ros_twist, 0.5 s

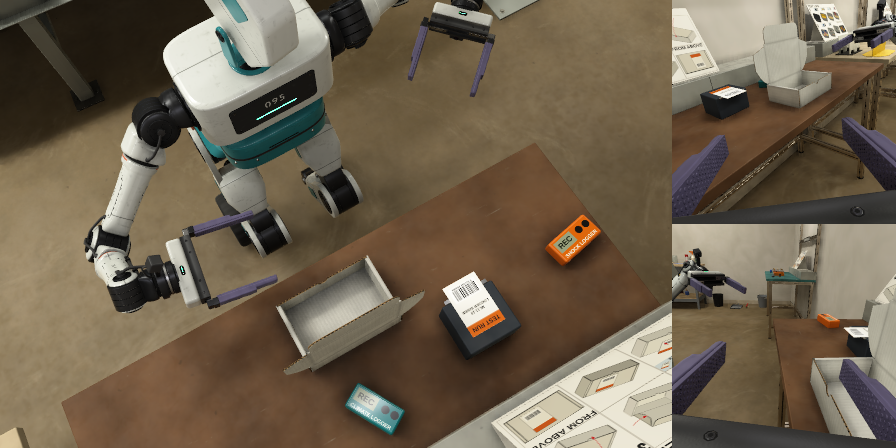R 419 -183 171, 13 98 -16, 98 -15 -10, 128. L 286 339 153, 64 -74 -20, -75 -66 4, 128. Base. Camera 863 -196 1330, -33 13 -93, 50 86 -5

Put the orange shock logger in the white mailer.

right_twist: {linear: {x: 0.044, y: -0.054, z: 0.000}, angular: {x: -0.33, y: -0.02, z: -0.13}}
right_gripper: {position: 0.128}
left_twist: {linear: {x: 0.111, y: 0.000, z: 0.005}, angular: {x: -0.66, y: -0.31, z: 0.04}}
left_gripper: {position: 0.128}
cmd_vel: {linear: {x: 0.000, y: 0.000}, angular: {z: 0.000}}
